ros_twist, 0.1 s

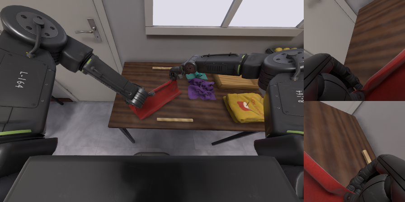R 617 -141 855, 1 0 -100, 79 61 1, 0, tips 14 34 103, 17 46 105, 4 44 104, -10 41 103, -23 43 92. L 432 103 856, 0 0 -100, -81 -59 0, 0, tips 13 -35 103, 18 -46 105, 3 -46 105, -11 -41 103, -23 -43 92. Base. Head 0 58. Camera 124 0 1362, 53 0 -85, 0 -100 0

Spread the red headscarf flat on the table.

right_twist: {linear: {x: -0.077, y: -0.058, z: 0.044}, angular: {x: 0.00, y: 0.00, z: 0.00}}
right_gripper: {position: 0.000}
right_thumb: {thumb_x: 0.000, thumb_y: 0.000, thumb_z: 0.000}
right_index: {index_x: 0.000, index_y: 0.000, index_z: 0.000}
right_middle: {middle_x: 0.000, middle_y: 0.000, middle_z: 0.000}
right_ring: {ring_x: 0.000, ring_y: 0.000, ring_z: 0.000}
right_little: {little_x: 0.000, little_y: 0.000, little_z: 0.000}
left_twist: {linear: {x: -0.077, y: -0.059, z: 0.040}, angular: {x: 0.00, y: 0.00, z: 0.00}}
left_gripper: {position: 0.000}
left_thumb: {thumb_x: 0.000, thumb_y: 0.000, thumb_z: 0.000}
left_index: {index_x: 0.000, index_y: 0.000, index_z: 0.000}
left_middle: {middle_x: 0.000, middle_y: 0.000, middle_z: 0.000}
left_ring: {ring_x: 0.000, ring_y: 0.000, ring_z: 0.000}
left_little: {little_x: 0.000, little_y: 0.000, little_z: 0.000}
cmd_vel: {linear: {x: 0.000, y: 0.000}, angular: {z: 0.00}}
head: {pan: 0.00, tilt: 0.00}
